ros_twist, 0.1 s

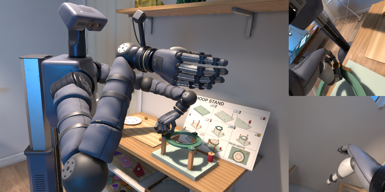R 428 -469 556, 99 -13 0, -13 -99 -7, 96, tips 15 -12 123, 21 106 124, 4 106 125, -13 107 122, -28 104 102. L 448 48 132, 0 0 -100, 100 8 0, 10, tips 18 -29 106, 18 -64 108, 7 -45 63, -10 -42 56, -22 -42 51. Base. Camera 227 -932 600, 11 96 -26, 99 -10 4

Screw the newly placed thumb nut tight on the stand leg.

right_twist: {linear: {x: 0.000, y: 0.000, z: 0.000}, angular: {x: 0.00, y: 0.00, z: 0.00}}
right_gripper: {position: 0.096}
right_thumb: {thumb_x: 0.000, thumb_y: 0.000, thumb_z: 0.000}
right_index: {index_x: 0.000, index_y: 0.000, index_z: 0.000}
right_middle: {middle_x: 0.000, middle_y: 0.000, middle_z: 0.000}
right_ring: {ring_x: 0.000, ring_y: 0.000, ring_z: 0.000}
right_little: {little_x: 0.000, little_y: 0.000, little_z: 0.000}
left_twist: {linear: {x: -0.003, y: -0.006, z: -0.009}, angular: {x: -0.01, y: 0.01, z: 0.25}}
left_gripper: {position: 0.000}
left_thumb: {thumb_x: -0.001, thumb_y: 0.041, thumb_z: 0.028}
left_index: {index_x: 0.000, index_y: -0.042, index_z: 0.022}
left_middle: {middle_x: 0.000, middle_y: 0.000, middle_z: 0.000}
left_ring: {ring_x: 0.000, ring_y: 0.000, ring_z: 0.000}
left_little: {little_x: 0.000, little_y: 0.000, little_z: 0.000}
cmd_vel: {linear: {x: 0.000, y: 0.000}, angular: {z: 0.00}}
